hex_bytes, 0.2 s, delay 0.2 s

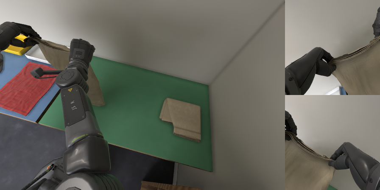R -214 390 446, -19 69 70, 7 -71 71, 0, tips 13 37 126, 17 52 126, 5 51 126, -13 47 122, -27 49 109. L -408 390 493, 34 70 62, -24 71 -66, 1, tips 16 -42 122, 21 -58 126, 3 -57 125, -13 -51 121, -28 -53 109. Base. Camera 885, 9 84 54, 99 -11 0

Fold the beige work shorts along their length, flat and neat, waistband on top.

7BA8E187A7E07FA7EDFFF8008008008008008008008008008008008008008008007DE72787E8148057FBFFF800800800800800800800800800800800800800800800800800800
